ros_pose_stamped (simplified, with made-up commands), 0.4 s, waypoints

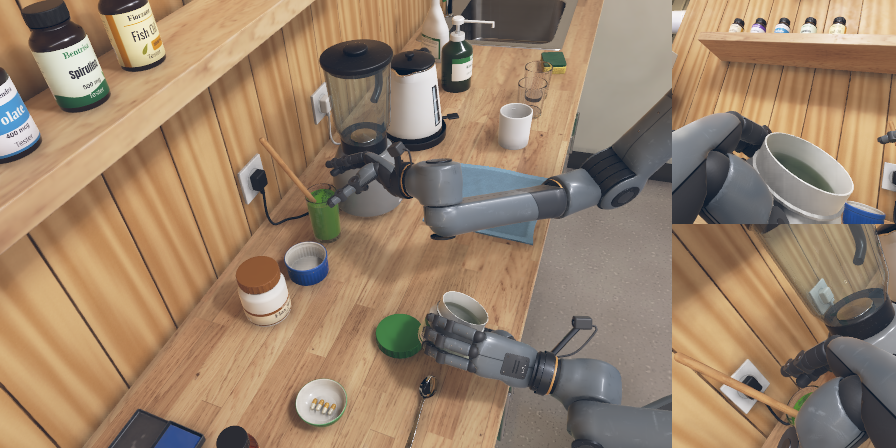R 686 -494 1108, 88 -31 -35, -35 -93 -6, 96, tips 17 -13 122, 29 105 124, 6 107 125, -13 40 67. L 612 -168 1002, 31 -90 -30, -79 -7 -60, 86, tips 17 11 122, 28 -92 126, 6 -93 126, -17 -91 121. Camera 905 314 1721, -19 -74 -65, -93 34 -11
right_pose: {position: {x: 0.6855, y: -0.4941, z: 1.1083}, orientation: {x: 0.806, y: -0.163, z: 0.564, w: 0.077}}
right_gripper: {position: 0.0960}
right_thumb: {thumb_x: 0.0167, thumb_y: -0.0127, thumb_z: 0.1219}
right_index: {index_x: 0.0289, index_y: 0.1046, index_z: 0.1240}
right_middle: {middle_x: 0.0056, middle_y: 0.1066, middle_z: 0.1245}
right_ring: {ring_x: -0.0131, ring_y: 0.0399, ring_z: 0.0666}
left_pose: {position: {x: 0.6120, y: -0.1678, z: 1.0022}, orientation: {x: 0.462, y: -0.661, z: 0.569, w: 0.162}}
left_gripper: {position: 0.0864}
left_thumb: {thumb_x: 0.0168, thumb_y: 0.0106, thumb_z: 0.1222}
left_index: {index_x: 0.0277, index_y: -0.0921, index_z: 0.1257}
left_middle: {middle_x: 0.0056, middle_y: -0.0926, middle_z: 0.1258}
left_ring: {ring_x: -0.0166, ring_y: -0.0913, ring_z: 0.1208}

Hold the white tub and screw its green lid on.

right_pose: {position: {x: 0.6818, y: -0.4211, z: 1.1208}, orientation: {x: 0.865, y: 0.061, z: 0.494, w: 0.068}}
right_thumb: {thumb_x: 0.0169, thumb_y: -0.0125, thumb_z: 0.1217}
right_index: {index_x: 0.0288, index_y: 0.1058, index_z: 0.1240}
right_middle: {middle_x: 0.0056, middle_y: 0.1068, middle_z: 0.1245}
right_ring: {ring_x: -0.0133, ring_y: 0.0399, ring_z: 0.0660}
left_pose: {position: {x: 0.5810, y: -0.1885, z: 0.9976}, orientation: {x: 0.553, y: -0.615, z: 0.497, w: 0.265}}
left_gripper: {position: 0.0716}
left_thumb: {thumb_x: 0.0179, thumb_y: -0.0321, thumb_z: 0.1250}
left_index: {index_x: 0.0258, index_y: -0.0690, index_z: 0.1251}
left_middle: {middle_x: 0.0056, middle_y: -0.0661, middle_z: 0.1210}
left_ring: {ring_x: -0.0160, ring_y: -0.0864, ring_z: 0.1209}
